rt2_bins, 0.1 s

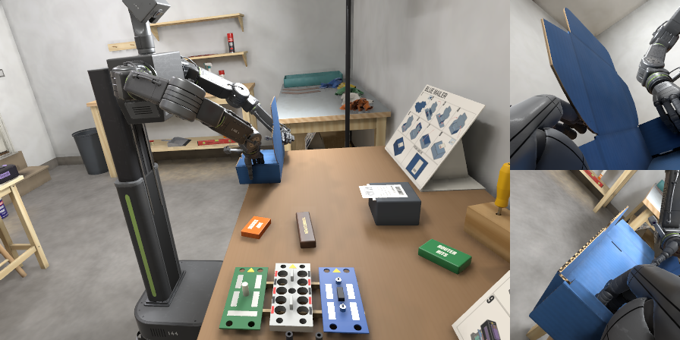R 410 -96 893, 0 -2 -100, -6 100 -2, 27, tips 15 19 104, 17 59 105, 3 59 105, -11 58 101, -24 56 91. L 510 129 913, -5 -88 -47, -31 46 -83, 81, tips 16 10 104, 18 -89 104, 3 -89 105, -11 -90 102, -23 -88 85. Base. Camera 619 -1187 1360, -16 91 -38, 99 14 -10

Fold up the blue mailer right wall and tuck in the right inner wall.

0 128 128 128 128 128 128 176 128 128 128 128 128 128 128 128 128 128 128 127 128 128 128 128 128 128 128 128 128 0 127 128 127 129 127 128 128 128 128 128 128 128 128 128 128 128 128 128
